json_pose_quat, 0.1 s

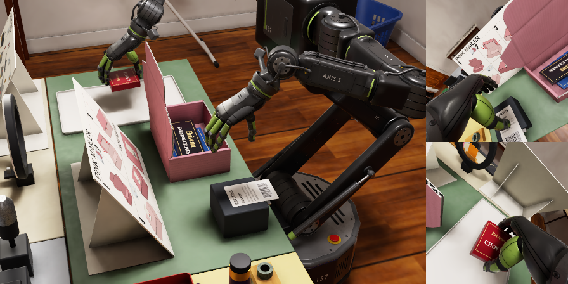R 518 -195 101, 0 1 -100, 100 -7 -1, 89, tips 15 -2 124, 21 97 125, 4 105 125, -12 99 121, -28 99 105. L 407 363 199, 1 1 -100, -99 17 -1, 80, tips 15 1 124, 21 -94 126, 4 -94 125, -12 -95 122, -28 -95 107. Base. Camera 885 1380 984, -32 -75 -58, -92 39 0
{"right": {"position": [0.518, -0.195, 0.101], "rotation": [0.004, -0.731, -0.682, 0.000], "gripper": 0.089, "thumb": [0.015, -0.002, 0.124], "index": [0.021, 0.097, 0.125], "middle": [0.004, 0.105, 0.125], "ring": [-0.012, 0.099, 0.121], "little": [-0.028, 0.099, 0.105]}, "left": {"position": [0.407, 0.363, 0.199], "rotation": [0.005, -0.646, 0.763, -0.001], "gripper": 0.080, "thumb": [0.015, 0.001, 0.124], "index": [0.021, -0.094, 0.126], "middle": [0.004, -0.094, 0.125], "ring": [-0.012, -0.095, 0.122], "little": [-0.028, -0.095, 0.107]}, "base": [0.000, 0.000, 0.000]}

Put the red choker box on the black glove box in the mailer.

{"right": {"position": [0.476, -0.200, 0.116], "rotation": [0.007, -0.742, -0.671, 0.002], "gripper": 0.074, "thumb": [0.015, 0.009, 0.126], "index": [0.020, 0.089, 0.126], "ring": [-0.012, 0.097, 0.121]}, "left": {"position": [0.406, 0.362, 0.199], "rotation": [0.006, -0.646, 0.763, 0.000], "thumb": [0.015, 0.001, 0.125], "index": [0.021, -0.094, 0.125]}}
